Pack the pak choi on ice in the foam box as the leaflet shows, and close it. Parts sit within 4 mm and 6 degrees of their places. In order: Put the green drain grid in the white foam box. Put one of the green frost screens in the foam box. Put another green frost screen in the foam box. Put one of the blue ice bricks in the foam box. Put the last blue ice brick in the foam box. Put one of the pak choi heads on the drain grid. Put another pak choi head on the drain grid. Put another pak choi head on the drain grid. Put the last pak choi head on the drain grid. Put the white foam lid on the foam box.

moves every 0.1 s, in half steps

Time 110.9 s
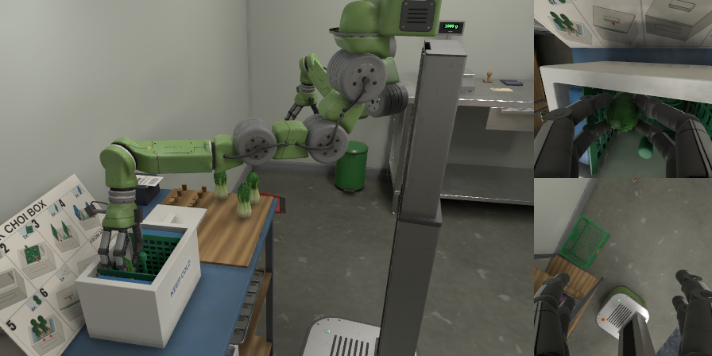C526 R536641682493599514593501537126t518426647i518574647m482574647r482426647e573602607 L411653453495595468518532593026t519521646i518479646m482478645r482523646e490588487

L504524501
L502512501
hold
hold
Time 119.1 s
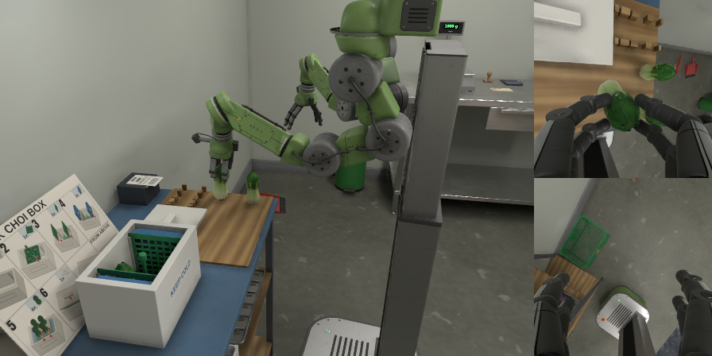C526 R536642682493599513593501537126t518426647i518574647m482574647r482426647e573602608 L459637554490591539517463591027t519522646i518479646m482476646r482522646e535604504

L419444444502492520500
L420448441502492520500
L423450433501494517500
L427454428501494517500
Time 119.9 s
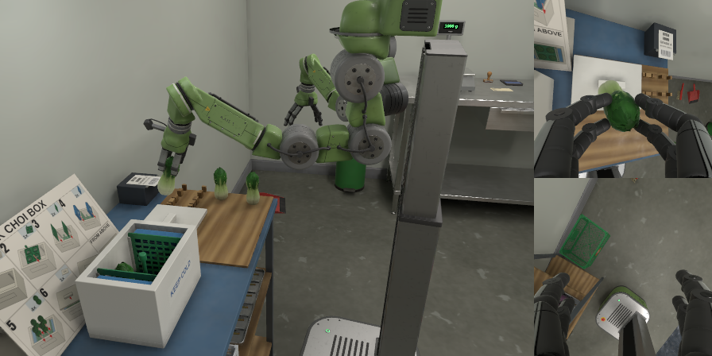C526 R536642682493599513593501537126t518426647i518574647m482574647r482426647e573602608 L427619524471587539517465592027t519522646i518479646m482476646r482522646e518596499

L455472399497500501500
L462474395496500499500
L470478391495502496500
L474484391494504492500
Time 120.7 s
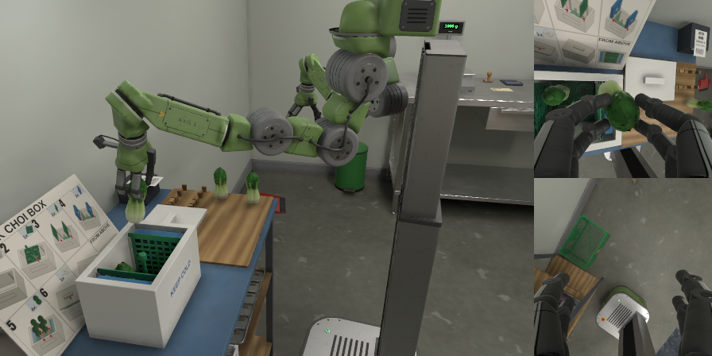C526 R536642682493599513593501537126t518426647i518574647m482574647r482426647e573602607 L417615479485592535518468593027t519521646i518479646m482476646r482522646e498579482

L504514423494504487500t499496499i500508498m500510497r500490497
L506512449494504492500
L505508477497502495500
hold
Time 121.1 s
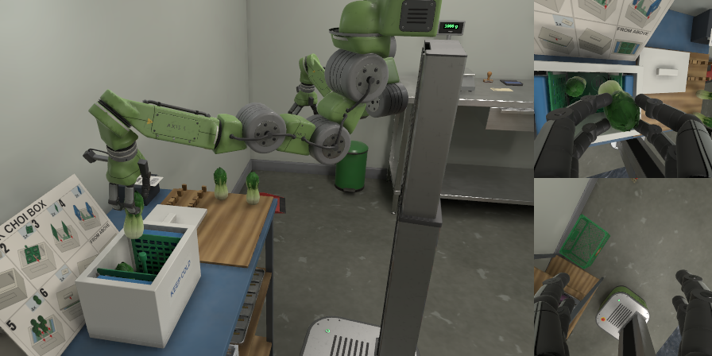C526 R536641682493599514593501537126t518426647i518574647m482574647r482426647e573602607 L418618469491594533518469593027t518522646i518479646m482476646r482522646e494575476

hold
hold
hold
hold
hold
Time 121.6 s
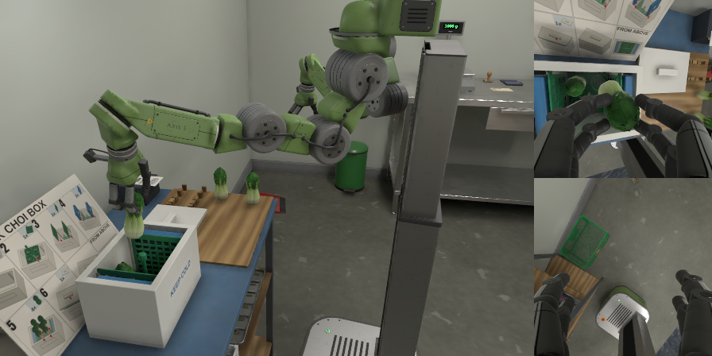C526 R536641682493599514593501537126t518426647i518574647m482574647r482426647e573602607 L418618469491594533518469593027t518522646i518479646m482476646r482522646e494575476

L503498503
hold
hold
hold
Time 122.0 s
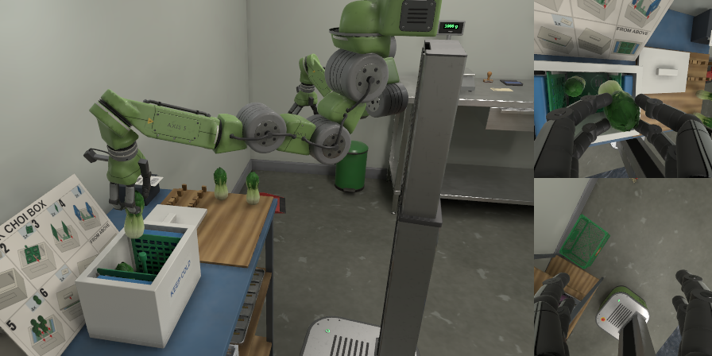C526 R536641682493599514593501537126t518426647i518574647m482574647r482426647e573602607 L418618470491594533518469593027t518522646i518479646m482476646r482522646e494575476

L498506493499502497500
L492520487498502493500
L487546489498504487500
L486572498499504485500
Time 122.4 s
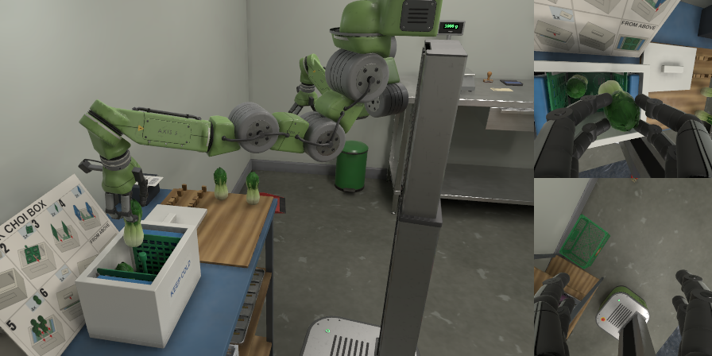C526 R536641682493599514593501537126t518426647i518574647m482574647r482426647e573602607 L416625468498595532518468593027t518522646i518479646m482476646r482522646e490575475

L487590502498504487500
L491598501497504491500
L495596503
L501588503498500499500t500496499i499507498m499511496r499491498
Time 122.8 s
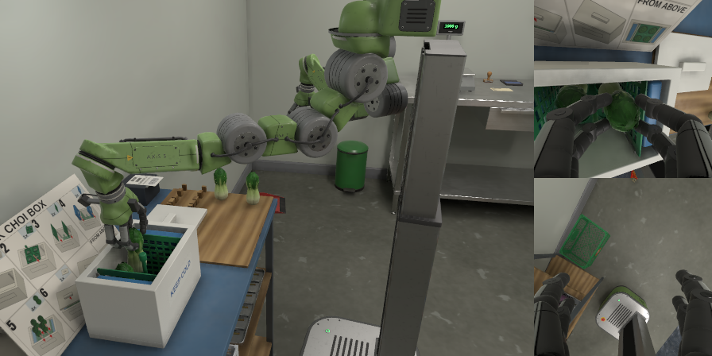C526 R536641682494599514593501537126t518426647i518574647m482574647r482426647e573602607 L413645468506595532518468593027t518522646i518479646m482477646r482522646e483581474

L504570501
L504552499
L502534501
L502522501
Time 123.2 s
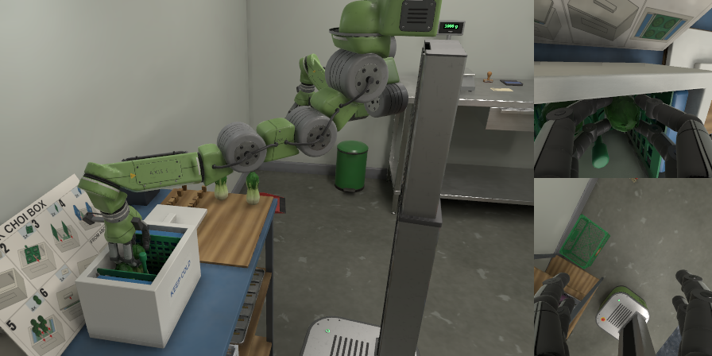C526 R536641682493599514593501537126t518426647i518574647m482574647r482426647e573602607 L414655468505595531517468593027t519522646i518479646m482477646r482522646e483586474

L502510501
L502502501
Lt500495499i499507498m499509497r499490497
hold
Lt500497499i499505498m499507498r499493498
Lt500499500i500502500m500502500r500498500e496508499
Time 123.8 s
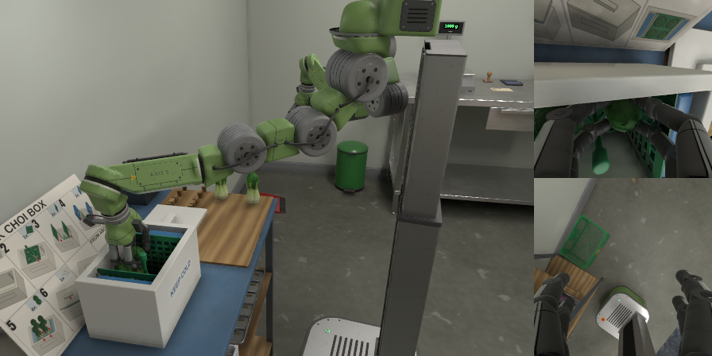C526 R536641682493599514593501537126t518426647i518574647m482574647r482426647e573602607 L414656468505595531517468593027t519522646i518479646m482477646r482522646e483587474

Lt500501500i500499500m500499500r500501500
Lt500502500i500499500m500499500r500501500
Lt500502500i500498500m500498500r500502500
Lt500502500i500498500r500502500
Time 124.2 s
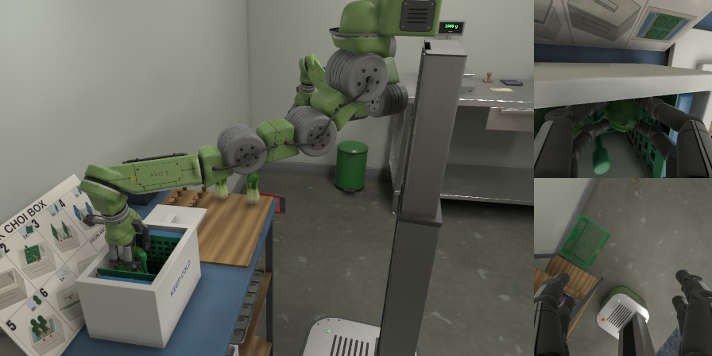C526 R536641682493599514593501537126t518426647i518574647m482574647r482426647e573602607 L414656468505595531517468593031t519524646i518477646m482475646r482524646e483587474

Lr500502500
Lm500499500r500502500
Li500499500
Lr500503500
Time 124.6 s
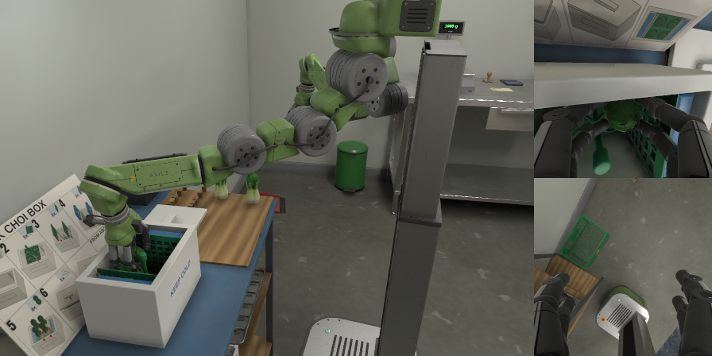C526 R536641682493599514593501537126t518426647i518574647m482574647r482426647e573602607 L414656468505595531517468593034t519525646i518476646m482474646r482524646e483587474

L504496501
L504482501
L503464503e499492502
L503446503r500503501e497484501
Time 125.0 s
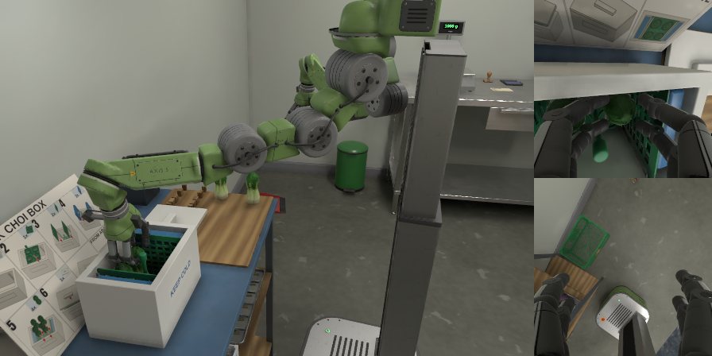C526 R536641682494599514593501537126t518426647i518574647m482574647r482426647e573602607 L414652468505595531517468593034t519525646i518475646m482474646r482526646e483587474

L504438506r500503501
L508444521498502506500t500501500i500499500r500501500
L517458545496504511500i500498500
L528470574494506519500
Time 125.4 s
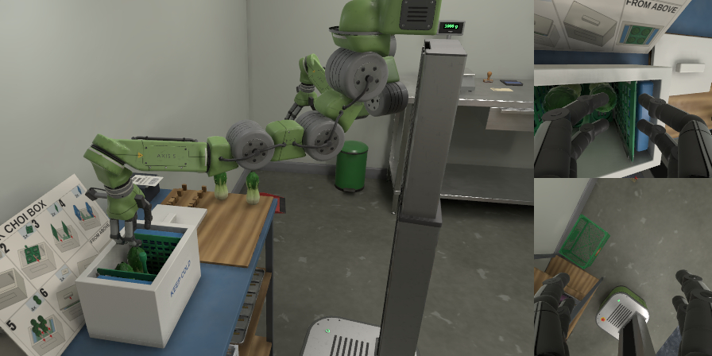C526 R536641682494599514593501537126t518426647i518574647m482574647r482426647e573602607 L415642474500596529521472594036t519526646i518474647m482474646r482527646e488586478

L536474598494508525500
L542478610493512527500e583560563
L544482611491512527500t500501500
L546486610492514525500
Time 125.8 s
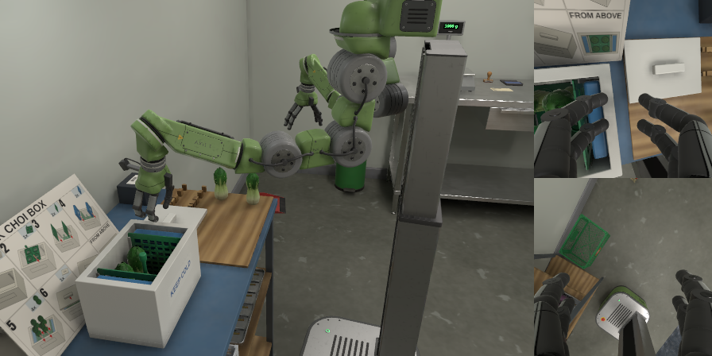C526 R536642682493599513593501537126t518426647i518574647m482574647r482426647e573602607 L423637496482596523532483593037t519526646i518473647m482474646r482527646e505598490

L547490608491514520500
L550494606492516518500
L550496605490516518500
L555498604489516515500
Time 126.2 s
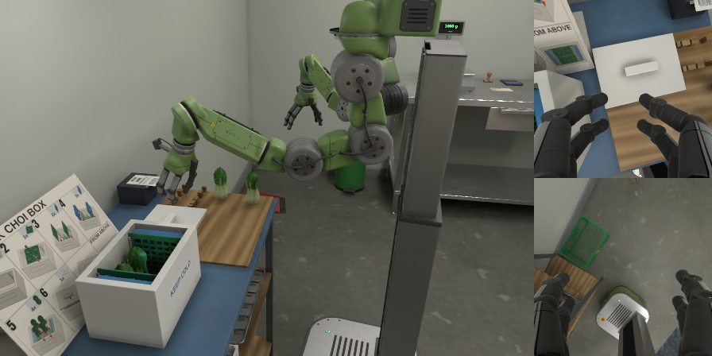C526 R536642682494599513593501537126t518426647i518574647m482574647r482426647e573602608 L433636518471594518544496590038t519527646i518473647m482474646r482527646e521605500

L557498603490516511500
L560500601489516509500
L561502598487516508500
L563502596486516506500
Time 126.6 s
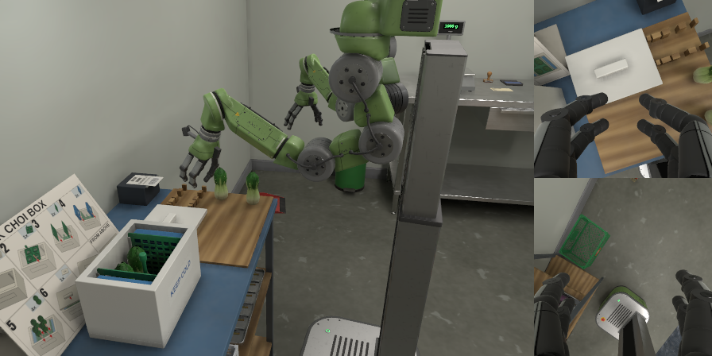C526 R536642682494599513593501537126t518426647i518574647m482574647r482426647e573602608 L445636539466593513554508584038t519527646i518473647m482474646r482527646e531608505

L566504595484516503500
L568506594480516502500
L569508592479516500500
L571510592480514498500
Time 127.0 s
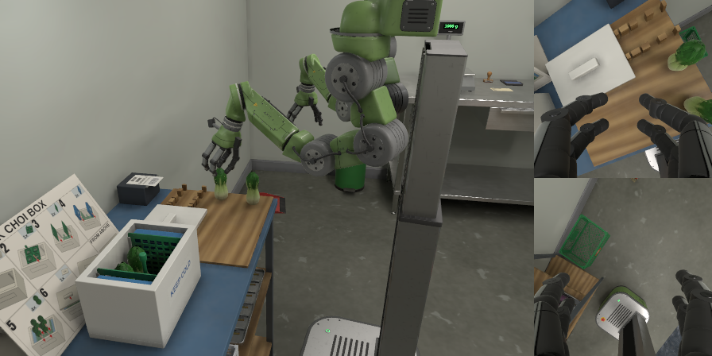C526 R536642682494599513593501537126t518426647i518574647m482574647r482426647e573602608 L459638559466594503562521575038t519527646i518473647m482474646r482527646e535607510

L574510589478512497500
L577514586476512496500
L576518583475512494500
L573522578475508494500
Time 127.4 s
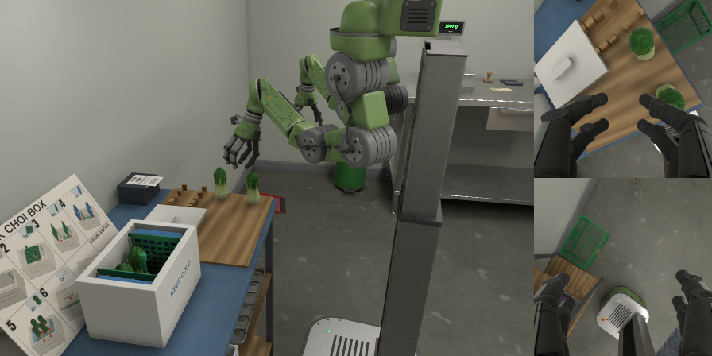C526 R536642682493599514593501537126t518426647i518574647m482574647r482426647e573602608 L474641577468594488569532565038t519527646i518473647m482474646r482527646e535603520

L570524571475506494500
L556524554479506493500
L539518534487504496500
L521510513
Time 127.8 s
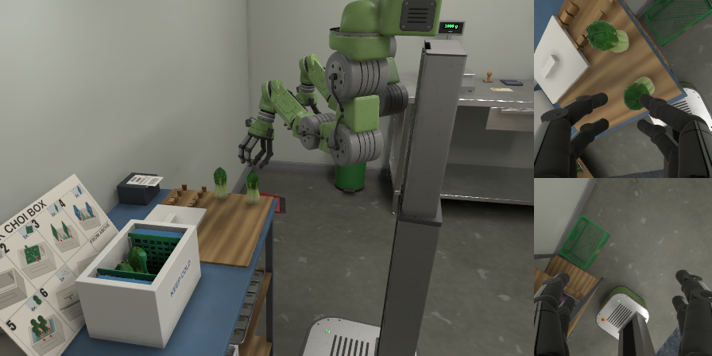C526 R536642683493599513593501537126t518426647i518574647m482574647r482426647e573602607 L485646588470592476572539558038t519527646i518473647m482474646r482527646e534598532

hold
L501500496501500498500
hold
hold
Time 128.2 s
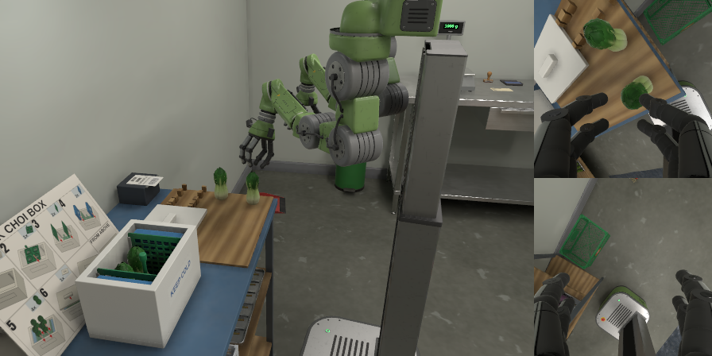C526 R536642682493599513593501537126t518426647i518574647m482574647r482426647e573602607 L485646587471592476572538558038t519527646i518473647m482474646r482527646e534598533

hold
hold
L499498496
hold
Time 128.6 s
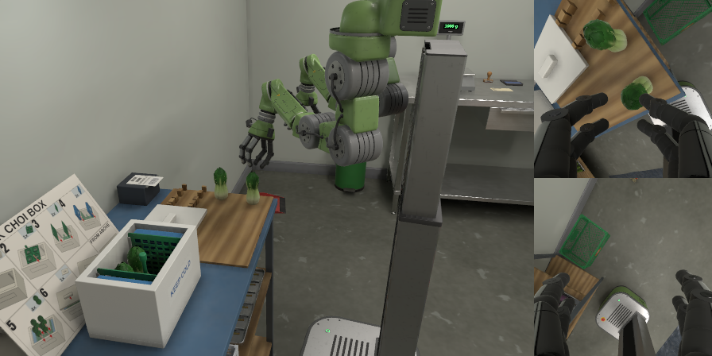C526 R536642682493599513593501537126t518426647i518574647m482574647r482426647e573602607 L485646587471593476572538558038t519527646i518473647m482474646r482527646e534598533

hold
hold
hold
L501514498t500502500i500498500m500497500r500502500
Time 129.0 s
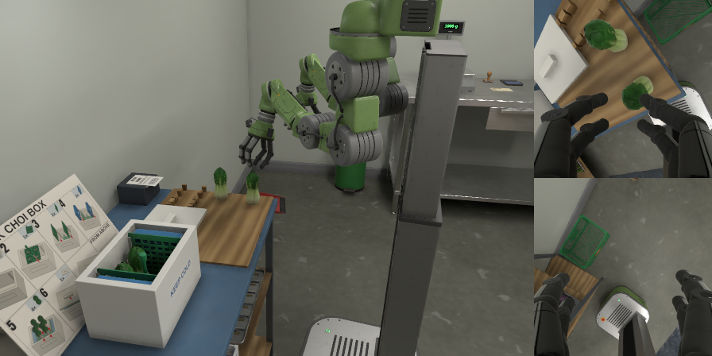C526 R536642682493599513593501537126t518426647i518574647m482574647r482426647e573602607 L485646587471593476572538558038t519527646i518473647m482474646r482527646e534598533

L501528498502500501500
L501534496
L501532496
L501534496
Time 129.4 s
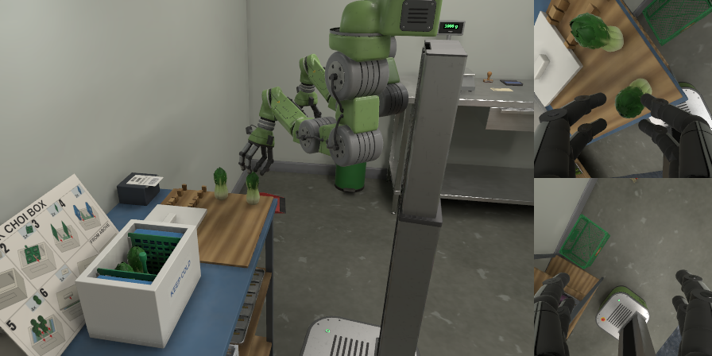C526 R536642682493599513593501537126t518426647i518574647m482574647r482426647e573602607 L485653587471593476572538558041t519529646i518471647m482471646r482529646e535601532

L501534496
L501532496
L501526498
L501514498
